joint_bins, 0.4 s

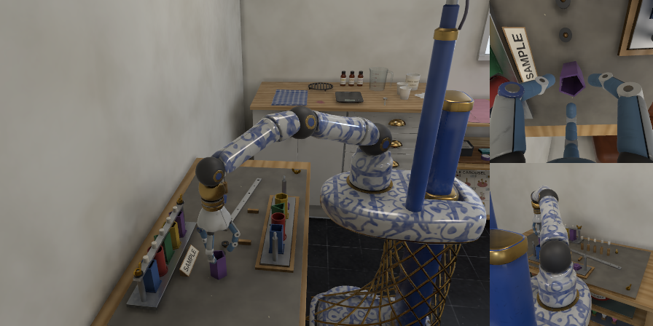R joints -36 62 20 44 -19 76 -97, 520 436 980, 0 0 -100, -84 54 -1, 57, tips 0 -36 146, 32 18 146, -32 18 146. Torso joints 589. Base. Camera 271 1263 1681, 17 -88 -45, -98 -17 -4

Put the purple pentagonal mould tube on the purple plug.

129 130 128 136 128 118 129 102 128 128 128 128 128 128 128 128 128 128 128 128 128
